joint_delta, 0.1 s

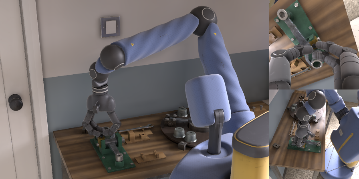R joints 142 20 -105 116 -71 45 156, 554 28 84, 0 0 -100, 85 52 0, 1, tips 0 -14 159, 15 13 161, -15 5 158. Torso joints 315. Camera -588 951 877, 67 -64 -38, -70 -72 -1

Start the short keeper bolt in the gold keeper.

R500501501502502497504499t500506496i500492496m500500500
